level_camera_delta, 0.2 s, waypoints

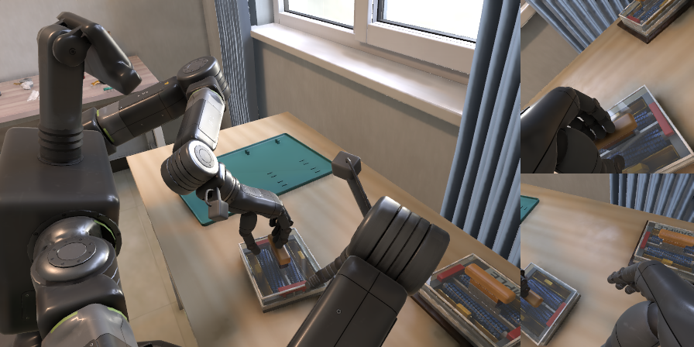R 82 435 414, -51 78 36, 80 28 52, 96, tips 15 -12 123, 21 106 124, 4 106 125, -13 107 122, -28 104 102. L -32 511 566, 4 100 -1, -95 3 -32, 28, tips 15 -23 124, 21 -66 123, 4 -66 123, -13 -71 122, -27 -72 110. Base. Camera 600, -5 53 85, 100 9 0

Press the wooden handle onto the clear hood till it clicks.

R500499500 L496519499501501505507t500500500i500492504m500493504r500500500l500500500 B500500500
